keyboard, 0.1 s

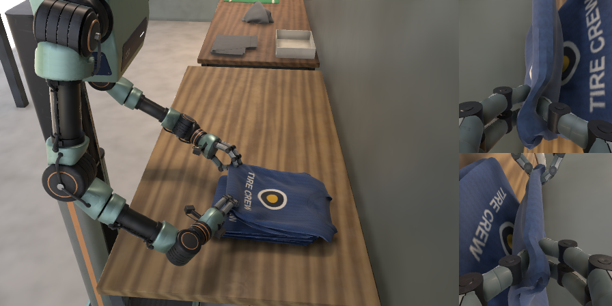R 8 805 868, 51 18 84, 29 -96 3, 2, tips 0 -9 143, 12 11 145, -12 10 145. L 22 806 1063, 76 29 -58, -34 94 2, 1, tips 0 7 142, 12 -11 146, -12 -11 146. Base. Camera 924, 0 58 82, 100 0 0

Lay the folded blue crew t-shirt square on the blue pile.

R> a4 f5 x2 L> a4 f5 x1
